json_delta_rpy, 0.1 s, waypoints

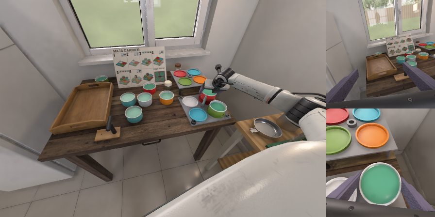R 581 -586 71, 49 -32 -81, -54 -84 0, 103. L 313 377 339, 91 -36 -23, -37 -93 -1, 128. Base. Camera 144 -34 547, 64 -29 -72, -41 -91 0

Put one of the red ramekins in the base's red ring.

{"right": {"position": {"x": 0.7, "y": 1.8, "z": -11.4}, "rotation": {"roll": -0.1, "pitch": 0.0, "yaw": 0.1}, "grip": 0.71}, "left": {"position": {"x": -0.4, "y": 0.4, "z": 0.0}}}
